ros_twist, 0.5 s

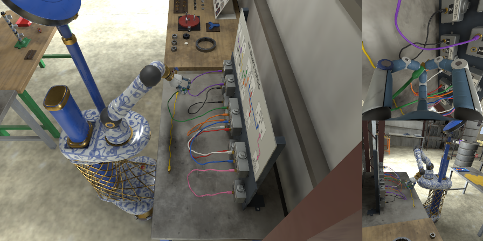R 447 321 176, 65 2 -76, 62 -59 51, 13, tips 0 -14 131, 13 6 132, -12 8 131. Base. Camera 475 -745 1305, -4 59 -81, 100 3 -3

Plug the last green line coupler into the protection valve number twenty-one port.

twist: {linear: {x: 0.080, y: -0.078, z: -0.116}, angular: {x: -0.14, y: 0.05, z: -0.66}}
gripper: {position: 0.000}
thumb: {thumb_x: 0.000, thumb_y: -0.003, thumb_z: 0.002}
index: {index_x: 0.002, index_y: 0.000, index_z: 0.003}
middle: {middle_x: -0.004, middle_y: 0.002, middle_z: 0.002}
cmd_vel: {linear: {x: 0.000, y: 0.000}, angular: {z: 0.000}}
